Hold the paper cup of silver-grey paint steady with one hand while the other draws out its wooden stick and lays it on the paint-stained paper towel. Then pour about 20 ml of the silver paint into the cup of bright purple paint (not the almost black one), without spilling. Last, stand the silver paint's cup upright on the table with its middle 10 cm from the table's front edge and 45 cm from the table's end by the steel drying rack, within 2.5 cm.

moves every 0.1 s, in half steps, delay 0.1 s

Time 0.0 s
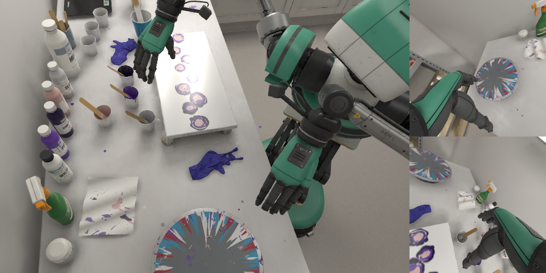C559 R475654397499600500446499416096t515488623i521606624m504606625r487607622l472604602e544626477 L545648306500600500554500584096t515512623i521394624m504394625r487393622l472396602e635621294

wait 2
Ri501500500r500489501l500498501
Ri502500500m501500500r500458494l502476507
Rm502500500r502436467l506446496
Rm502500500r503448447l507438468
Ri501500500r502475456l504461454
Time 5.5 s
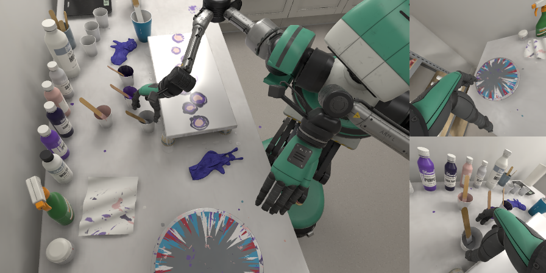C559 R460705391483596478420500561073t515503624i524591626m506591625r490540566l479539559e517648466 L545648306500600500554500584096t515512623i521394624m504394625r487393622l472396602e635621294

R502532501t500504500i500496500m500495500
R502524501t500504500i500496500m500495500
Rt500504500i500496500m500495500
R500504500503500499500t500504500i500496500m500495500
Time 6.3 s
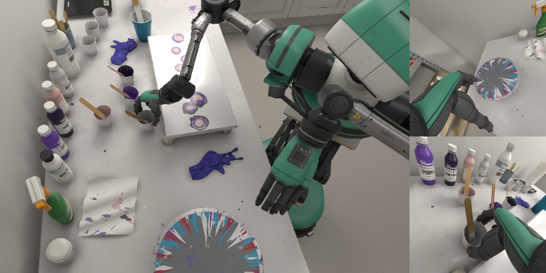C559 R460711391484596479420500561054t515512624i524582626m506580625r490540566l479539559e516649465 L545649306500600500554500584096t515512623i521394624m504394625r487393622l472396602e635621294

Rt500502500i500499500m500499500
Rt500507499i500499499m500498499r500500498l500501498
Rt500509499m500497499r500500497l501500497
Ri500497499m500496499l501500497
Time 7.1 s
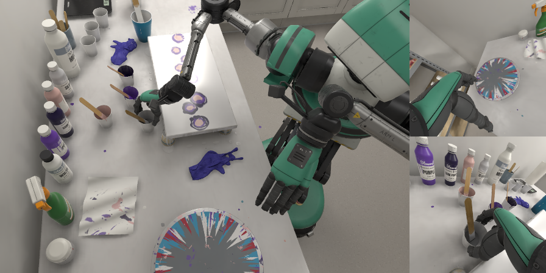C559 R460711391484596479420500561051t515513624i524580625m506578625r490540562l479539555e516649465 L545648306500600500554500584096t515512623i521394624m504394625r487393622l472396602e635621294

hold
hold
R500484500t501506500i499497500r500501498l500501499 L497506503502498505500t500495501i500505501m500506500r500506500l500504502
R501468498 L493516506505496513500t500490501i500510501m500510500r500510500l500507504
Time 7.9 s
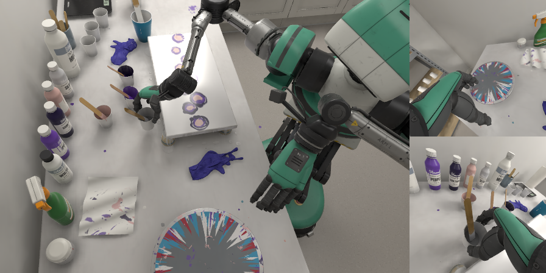C559 R462702386485596478418500557050t515514624i523580625m506578625r490541558l478541553e516649465 L542654308485599506549502587087t515503625i521402626m504400625r488400622l472400605e637625291

R536522389500464500500 L480546511516490533500t500500499i500500499m500502500r500502500l500502501
R537522385500464500500 L477548512516490533500t500496500i500501500m500502500r500501500l500502501
R545514389498466499500 L479548513516490533500t500487500i500507500m500505500e514536484
R554502393497470501500 L478548514513490534500t500504500i500499500m500501500e510536487
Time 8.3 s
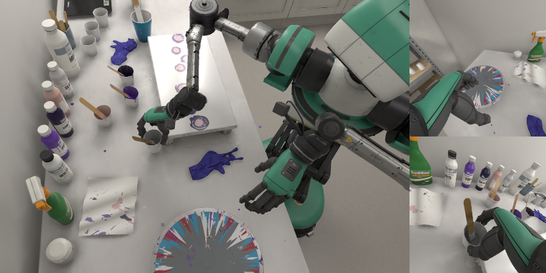C559 R469706364491596475406500535050t515514624i523580625m506578625r490543557l478541553e507652454 L537664310462591514542504590079t515498625i521405626m504404625r488403622l472402606e640634287

R563494397497472501500 L479546513513488534500t500507499i500498499m500499500
R567486398500476500500 L478548514515490535500
R569486399500476500500e469518412 L479550513516490533500
R566486400500478500500e474512410 L479548513516490533500i500499500
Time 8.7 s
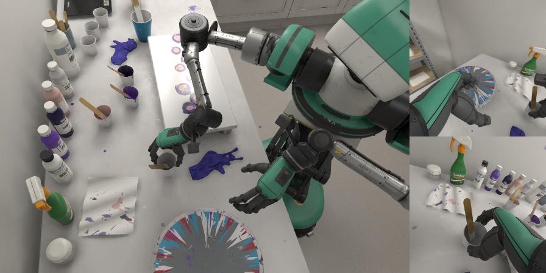C559 R483704343496596474401500517050t515514624i523580625m506578625r490543557l478541553e499658439 L531673313440578518535505594082t515501625i521405625m504404625r488403622l472403606e641642284

R558498414498480499500 L479548513516490533500
R548512431498484499500 L478546514514490532500
R528528460500490500500 L481544513513490530500
R511536485 L482536512512492527500
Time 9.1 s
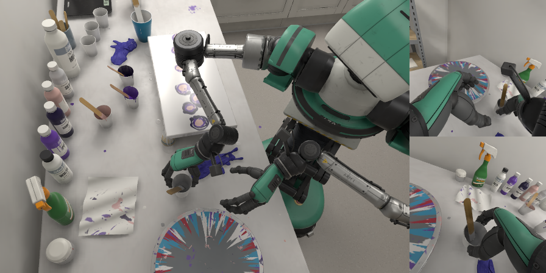C559 R494705326499596473400500503050t516514624i523580625m506578625r490543557l478541553e496661422 L526682316423560520527502596083t515502624i521404625m504404625r488403622l472403606e640655284

R502534501 L484530511510494522500
R501524503 L490522509506494516500
R500512500 L496512505503496508500
R500504500
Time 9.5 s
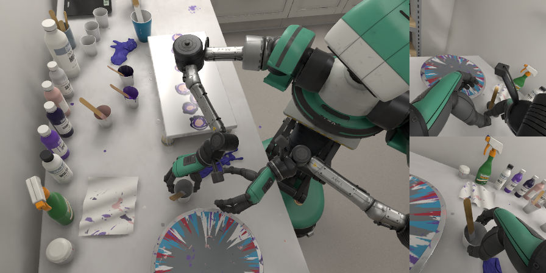C559 R495711325499596473400500503050t516514624i523580625m506578625r490543557l478541553e496663420 L523688318414547520522500597083t515502624i521404625m504404625r488403622l472403606e639665285

hold
hold
Rt500503500i500499500m500499500 L498500499e502512501
Rt499500500i500499500m500499500 L498502499e501520503
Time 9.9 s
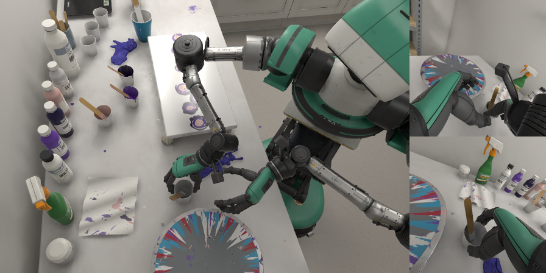C559 R495712325499596473400500503050t516514624i523580625m506577625r490543557l478541553e496663420 L523688318414547520522500598083t515502624i521404625m504404625r488403622l472403606e639666285

Rt500499500i500501500m500501500
Rt500498500i500502500m500502500
R500500500t500498500i500503500m500503500 L499498502
Rt500497500i500503500m500503500
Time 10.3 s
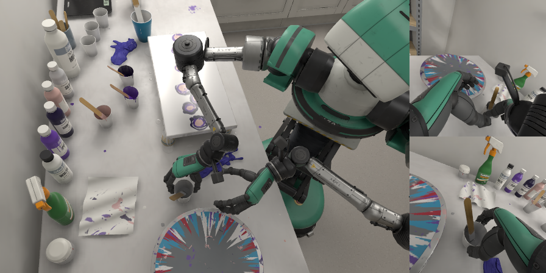C559 R495712325499596473400500503053t515512624i523581625m506579625r490543557l478541553e496664420 L522688318414547520522500598083t515502624i521404625m504404625r488403622l472403606e639669285

Rt500492500i500508500m500509500r500498502l500500502
Rt500490500i500510500m500512500r500498504l500500503
Rr500499503l500500503
R500496500r500500502l501498503 L500500500
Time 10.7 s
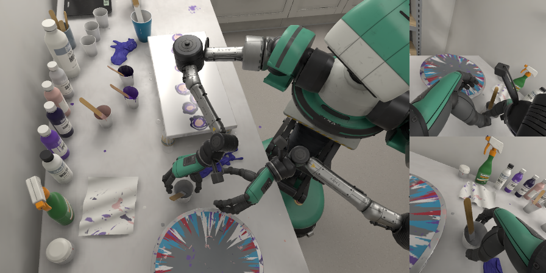C559 R495712325499596473400500503071t515504624i523590625m506589625r490541560l478541555e496664420 L522688318414547520522500598083t515502624i521404625m504404625r488403622l472403606e638668286

R500478500r500500502l501498503 L490510502e495520507
R500456500498500499500l501499503 L481524505
R496432500497496497500r500500502l500500502 L468540508
R492426499493494490500r500500502 L458550510499500502500e473552527
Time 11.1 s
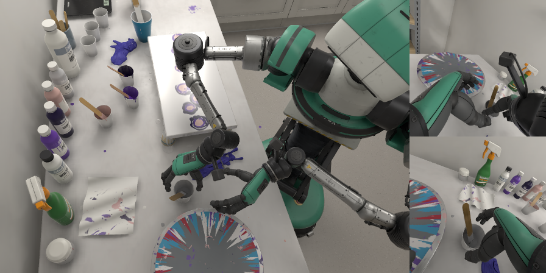C559 R495706325500596472400501502076t515501624i523592625m506592625r490541563l479539558e496662420 L520691318414547520522500597083t515502624i521404625m504404625r488403622l472403606e637672287

R486446498490490483500l500500501 L453556512e468556534
R484478497486486478500r500500502 L453558512e468546534
R487494499489490484500 L454552510e469546536
L457558509l495501501e472550538
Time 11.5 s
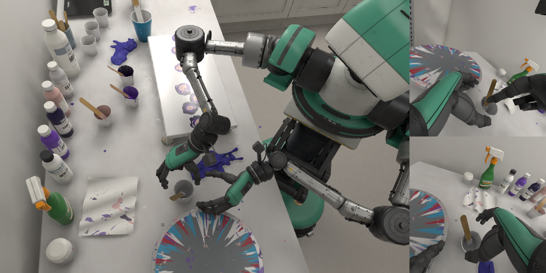C559 R493697325513593466401512494076t515501624i523592625m506592625r490541565l479539560e496659425 L510700320413546519523503597083t515502624i521404625m504404625r490402621l480401604e631680292

L459564508r498501500l492504503e474540534
L462568507r498502501l489506504
L463572510r497503501l485508505
L465576511r497504502l481510507
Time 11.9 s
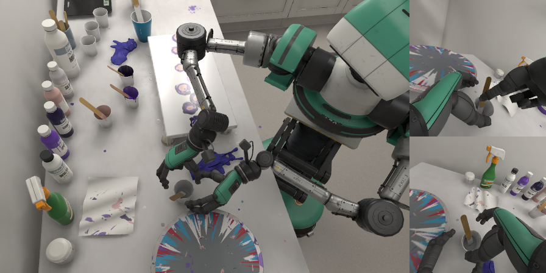C559 R493696325514593465401513493076t515501624i523592625m506592625r490541565l479539560e496659427 L502703321413547515522511597084t515502624i521404625m506402625r495399620l485396600e624685298

L468576512l478510507
R493506495 L497502492501500498500m498501500r497504501l473510507e504498495
L511490481m498500500r497502501l472510506
R496502494 Lm498500500l472506503
